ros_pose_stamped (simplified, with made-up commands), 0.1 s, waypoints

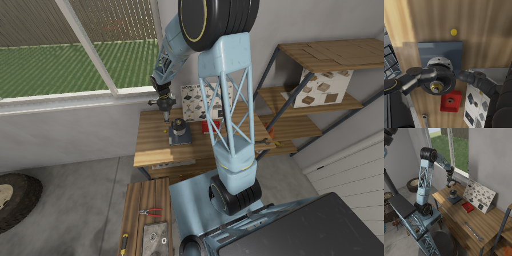R 617 136 198, -1 -1 -100, 96 -27 0, 37, tips 0 -32 158, 30 121 160, 0 28 160, -30 124 157. Camera 10 179 854, 57 -20 -80, -33 -94 0
pose: {position: {x: 0.6174, y: 0.1357, z: 0.1976}, orientation: {x: 0.796, y: 0.605, z: -0.005, w: 0.002}}
gripper: {position: 0.0368}
thumb: {thumb_x: 0.0000, thumb_y: -0.0320, thumb_z: 0.1576}
index: {index_x: 0.0303, index_y: 0.1211, index_z: 0.1603}
middle: {middle_x: 0.0000, middle_y: 0.0280, middle_z: 0.1598}
ring: {ring_x: -0.0303, ring_y: 0.1245, ring_z: 0.1569}

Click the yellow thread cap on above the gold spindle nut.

pose: {position: {x: 0.6373, y: 0.1645, z: 0.1296}, orientation: {x: 0.793, y: 0.609, z: -0.001, w: 0.015}}
gripper: {position: 0.0358}
thumb: {thumb_x: 0.0000, thumb_y: -0.0310, thumb_z: 0.1573}
index: {index_x: 0.0303, index_y: 0.1255, index_z: 0.1568}
middle: {middle_x: 0.0000, middle_y: 0.0283, middle_z: 0.1599}
ring: {ring_x: -0.0303, ring_y: 0.1254, ring_z: 0.1567}
